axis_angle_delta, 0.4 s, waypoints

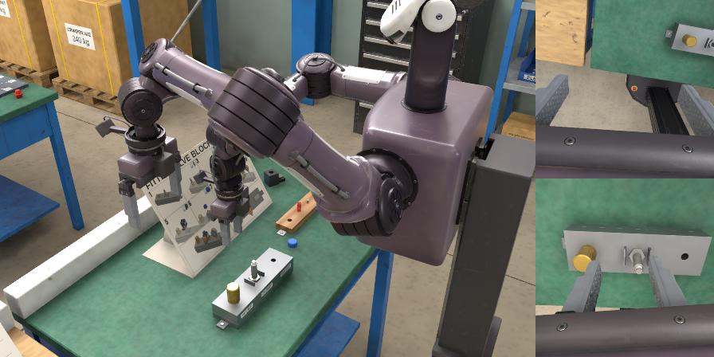R 474 30 196, 0 0 -100, 5 -100 0, 47. L 450 305 469, 0 0 -100, 0 -100 0, 110. Base. Camera -155 932 1064, 42 -73 -54, -87 -49 -2

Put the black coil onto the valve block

right position: -0.1 0.2 0.0; rotation: -0.90 -0.43 -0.06 0.2
left position: 0.0 0.2 0.0; rotation: -0.90 -0.35 0.27 0.2
base: 3.7 -8.1 4.3
